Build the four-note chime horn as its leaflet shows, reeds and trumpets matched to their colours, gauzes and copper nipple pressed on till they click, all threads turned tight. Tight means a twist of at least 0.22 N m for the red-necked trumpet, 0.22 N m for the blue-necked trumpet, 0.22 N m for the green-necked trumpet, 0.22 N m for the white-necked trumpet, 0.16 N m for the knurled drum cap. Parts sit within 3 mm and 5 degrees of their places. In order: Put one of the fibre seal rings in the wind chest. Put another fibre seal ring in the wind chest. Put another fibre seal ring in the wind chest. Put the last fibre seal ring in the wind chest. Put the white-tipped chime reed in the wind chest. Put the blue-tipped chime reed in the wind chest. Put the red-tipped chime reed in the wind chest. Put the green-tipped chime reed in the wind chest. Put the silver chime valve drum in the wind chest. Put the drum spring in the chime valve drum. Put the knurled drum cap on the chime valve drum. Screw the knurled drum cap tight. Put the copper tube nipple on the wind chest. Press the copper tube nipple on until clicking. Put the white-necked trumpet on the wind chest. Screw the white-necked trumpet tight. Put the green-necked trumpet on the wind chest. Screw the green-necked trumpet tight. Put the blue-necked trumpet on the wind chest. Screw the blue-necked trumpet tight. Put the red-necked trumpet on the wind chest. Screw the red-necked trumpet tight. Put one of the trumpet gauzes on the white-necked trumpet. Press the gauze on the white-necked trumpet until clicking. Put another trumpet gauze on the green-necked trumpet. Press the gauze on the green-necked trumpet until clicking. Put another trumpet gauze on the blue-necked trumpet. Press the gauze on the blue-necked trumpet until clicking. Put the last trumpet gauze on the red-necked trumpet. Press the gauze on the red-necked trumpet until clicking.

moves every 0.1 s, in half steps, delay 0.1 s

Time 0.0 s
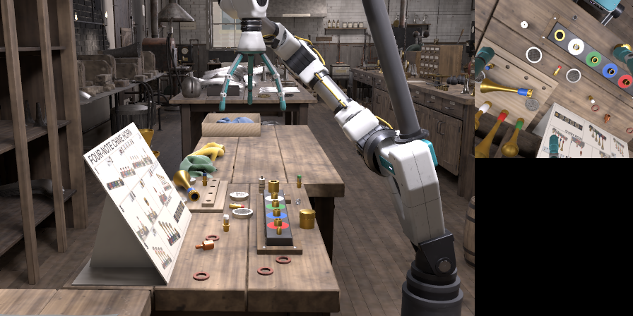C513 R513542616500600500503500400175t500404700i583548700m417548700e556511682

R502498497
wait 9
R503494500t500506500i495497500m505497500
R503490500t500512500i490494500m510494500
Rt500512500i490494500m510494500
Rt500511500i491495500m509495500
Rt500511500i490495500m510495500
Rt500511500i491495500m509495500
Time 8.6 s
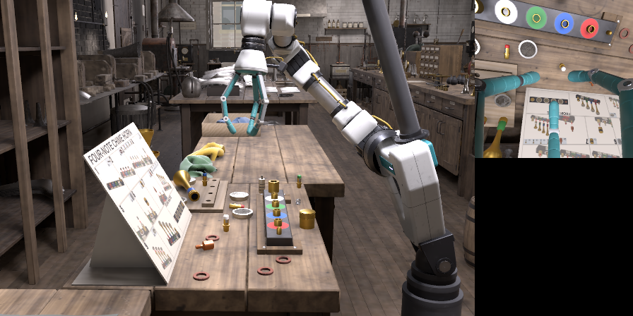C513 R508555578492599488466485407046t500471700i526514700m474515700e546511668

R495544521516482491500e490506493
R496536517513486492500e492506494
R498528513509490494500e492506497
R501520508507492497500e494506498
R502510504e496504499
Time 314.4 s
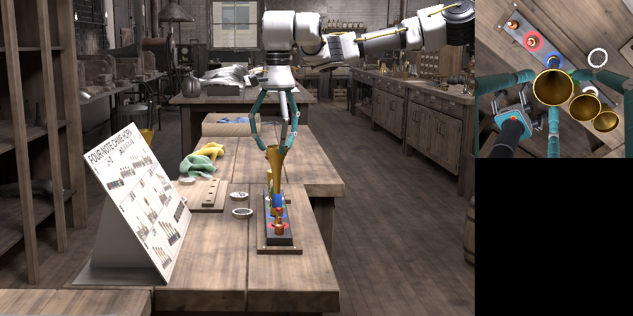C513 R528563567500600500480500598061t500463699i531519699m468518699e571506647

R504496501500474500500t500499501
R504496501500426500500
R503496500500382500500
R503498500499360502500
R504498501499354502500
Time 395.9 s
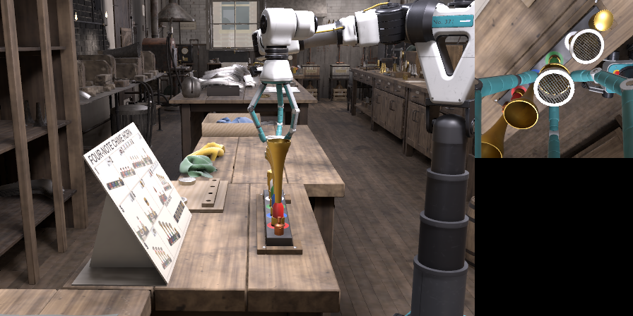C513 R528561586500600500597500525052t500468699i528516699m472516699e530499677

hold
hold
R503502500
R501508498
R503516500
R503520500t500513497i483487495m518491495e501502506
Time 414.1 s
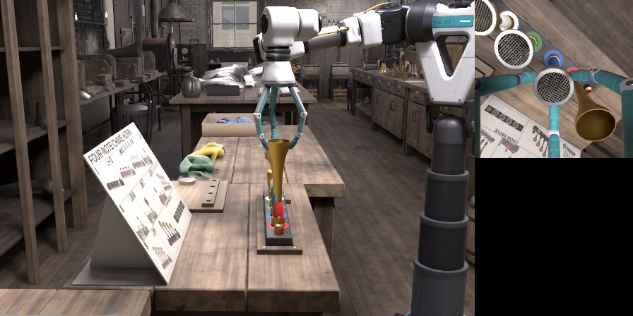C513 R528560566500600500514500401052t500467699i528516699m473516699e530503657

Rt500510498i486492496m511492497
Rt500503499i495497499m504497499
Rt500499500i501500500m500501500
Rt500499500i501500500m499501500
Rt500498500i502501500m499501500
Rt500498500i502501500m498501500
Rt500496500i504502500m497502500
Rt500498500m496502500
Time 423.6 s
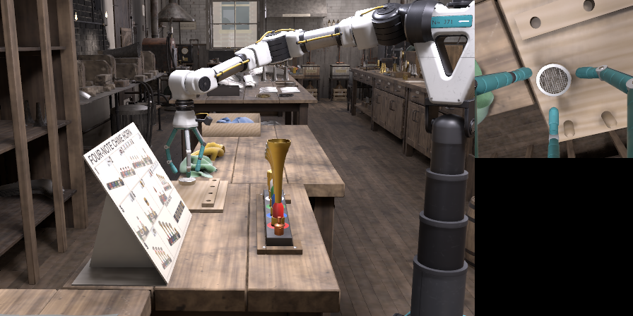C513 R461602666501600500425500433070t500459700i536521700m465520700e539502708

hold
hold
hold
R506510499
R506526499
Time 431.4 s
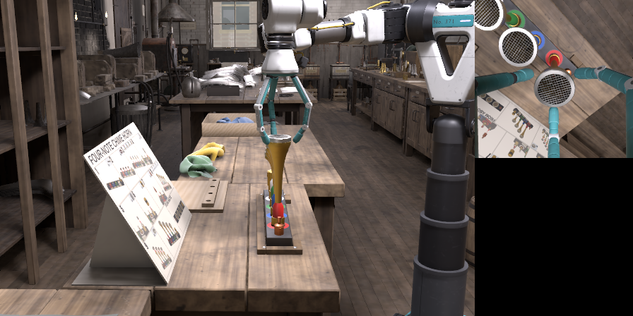C513 R527553548500600500522500402065t500461699i534519700m466519700e533495639

R504472498t500511501i490494500m510495500
Rt500512500i489494500m511494500
Rt500502499i498499499m502499499
Rt500513496i484491495m516491495
Rt500503500i498499500m502499500
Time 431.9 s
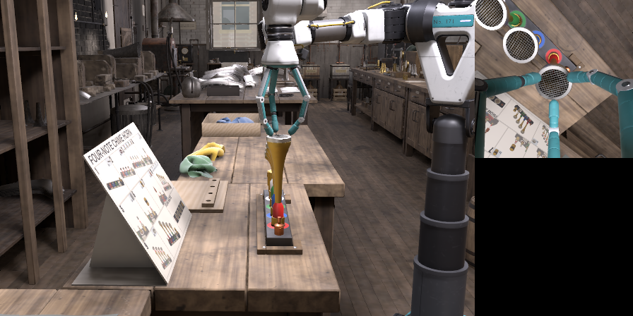C513 R527548548500600500522500402043t500472699i524514699m476514699e533493638

Rt500502501i498499501m502499501
Rt500508498i489494497m511494497
R503502500t500500501i500500501m500500501
R503510500i504502501m496502501
R504516501t500494502
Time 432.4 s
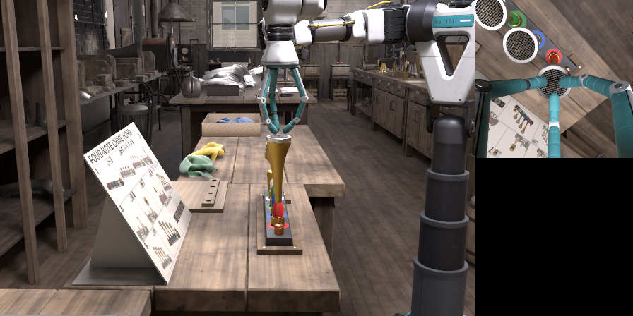C513 R527548548500600500522500402017t500483697i512507697m488507697e533493638

R504518501i503502501m497502501
R504520501
R503528500i501501501m499501501
R503532500t500498501i502501501m498501501
hold
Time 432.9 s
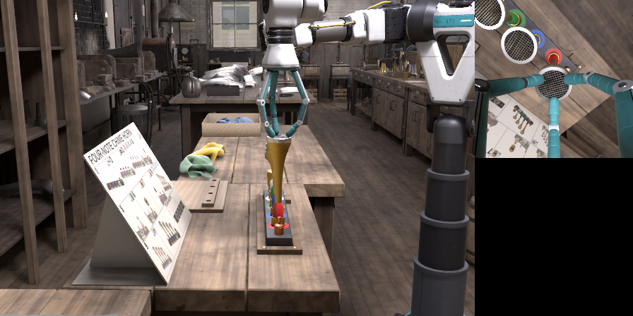C513 R527550548499600500522500402032t500477699i519511699m481511699e533494638

hold
R503510500t500495501i505503502m495503501
R503492500t500494501i506504502m494504501
R502488501t500486501i513508502m487508501
R503488502t500480501i519512501m482511501
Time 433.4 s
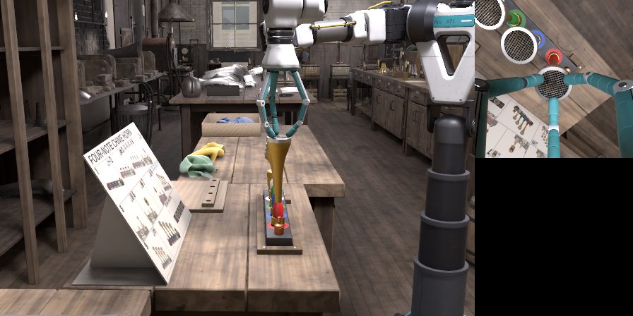C513 R527550548500600500522500403034t500476699i520511699m479512699e533494637

Rt500488500i517510500m489507500
Rt500497500i505503500m497502500
Ri498498500m502499500
Rt500502500i495497500
Rm501499500
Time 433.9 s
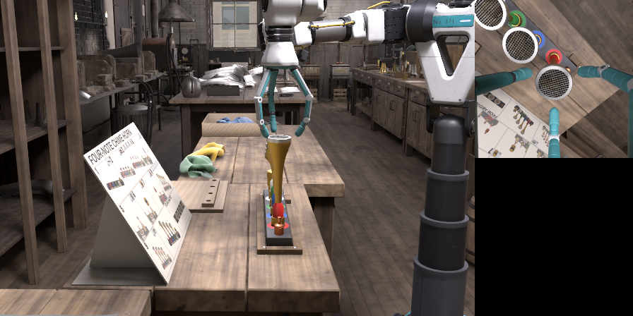C513 R527549548500600500522500402070t500459700i537522700m465521700e533494638

R504500501
R504512501
R503526500t500503500i497498500m503498500
R503524500t500506500i495497500m505497500
Ri495497500
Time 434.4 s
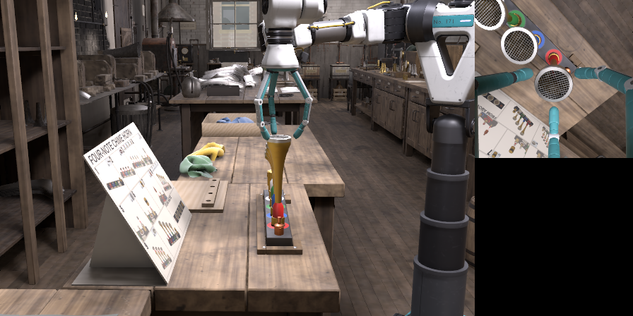C513 R527551548500600500522500402066t500461700i534520700m466520700e533495638

Rt500506500i495497500m505497500
Rt500501500i495497500m505497500
Ri499499500m505497500
Rt500505498i494497498m505497498
Rt500510498i489494497m510494497
Rt500514497i484491496m514492496
R504492501i485491496
R504490501m514491496e498488503
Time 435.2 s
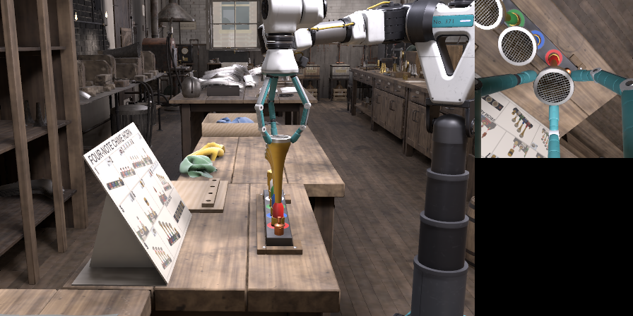C513 R527553548500600500522500402053t500467699i528517700m472516699e533496638

Re498488503
hold
R504490501
hold
hold
Rt500506499i493495498m507495498
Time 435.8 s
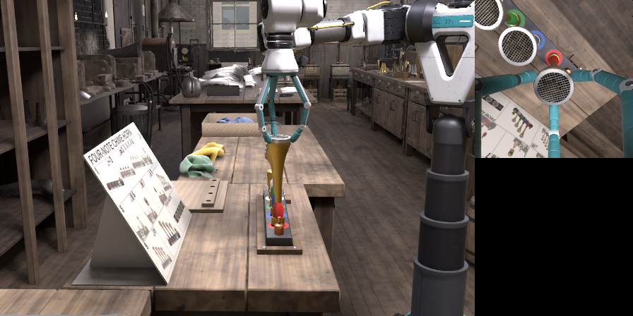C513 R527553548500600500522500402053t500467699i528517700m472516700e533494639

Rt500500499i499500500m500500501
Rt500499500i501500500m499501500
Rt500499500i501501500m499501500
R503498500t500498500i502501500m498501499
Rt500497500i502501500
Rt500496500i505502500m496502500
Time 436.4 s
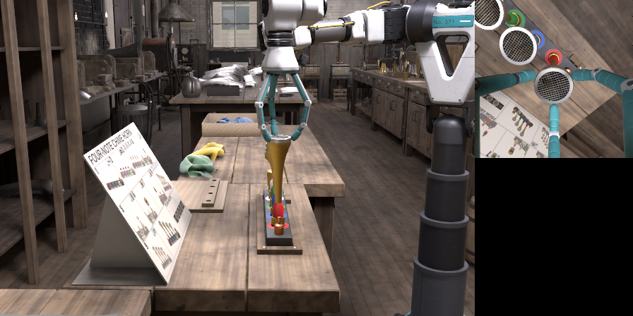C513 R527552548500600500522500402058t500464699i530518700m470518700e533494639

hold
hold
hold
R504486501
R504462501
R504442501
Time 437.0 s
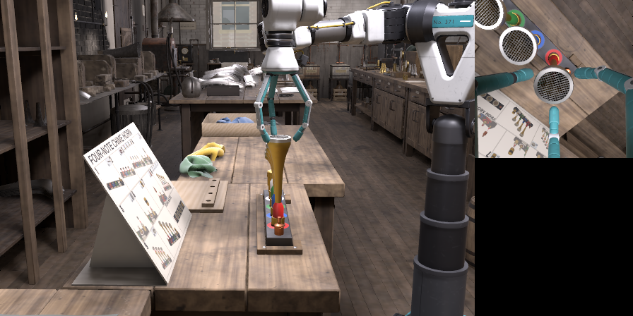C513 R527552548500600500522500402066t500461699i534520700m466520700e533494638

R504432501
R503444500e500464497
R503466500
hold
hold
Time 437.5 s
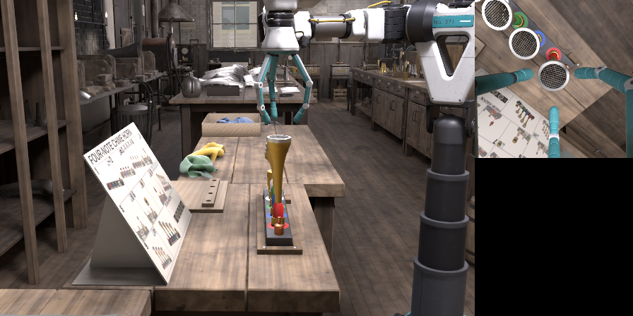C513 R527540548500600500522500403066t500461699i534520700m466520700e533487638

hold
hold
hold
hold
hold
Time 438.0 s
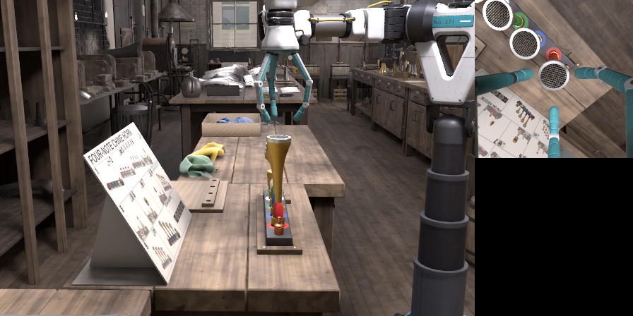C513 R527540548500600500522500402066t500461699i534520700m466520700e533487638

hold
hold
hold
hold
hold
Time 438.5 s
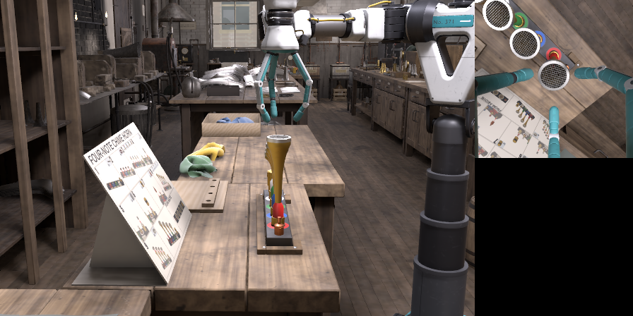C513 R527540548500600500522500402066t500461699i534520700m466520700e533487638

done
